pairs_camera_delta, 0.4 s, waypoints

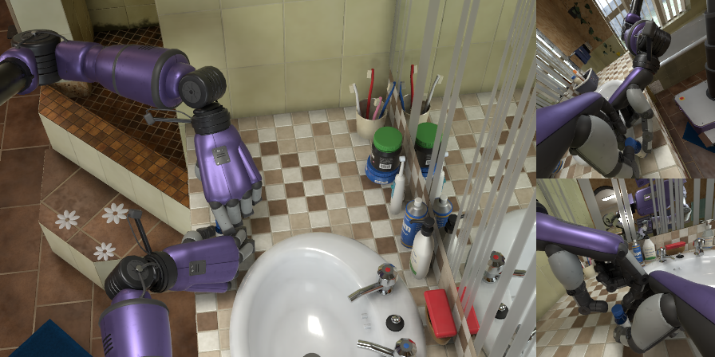R -114 135 1889, 11 -22 97, 99 6 -10, 27, tips 26 54 217, 40 107 219, 11 108 219, -18 75 98, -39 73 89. L -112 96 1851, 4 62 79, -33 -74 59, 18, tips 29 -52 195, 29 -115 198, 11 -76 129, -17 -70 115, -38 -71 101. Camera 2458, -4 -62 -79

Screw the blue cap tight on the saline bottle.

R: position x=+0 y=+0 z=+1 rotation rx=-0.4 ry=+0.3 rz=-0.1 grip=-15 thumb thumb_x=+2 thumb_y=+24 thumb_z=-7 index index_x=-2 index_y=-11 index_z=-4 middle middle_x=+0 middle_y=-13 middle_z=-6 ring ring_x=+0 ring_y=+0 ring_z=+0 little little_x=+1 little_y=-1 little_z=+0 | L: position x=-3 y=-14 z=-17 rotation rx=-0.4 ry=-8.5 rz=-10.4 grip=-1 thumb thumb_x=+0 thumb_y=+0 thumb_z=+0 index index_x=+0 index_y=+2 index_z=+0 middle middle_x=+0 middle_y=+0 middle_z=+0 ring ring_x=+0 ring_y=+0 ring_z=+1 little little_x=+1 little_y=+2 little_z=+3
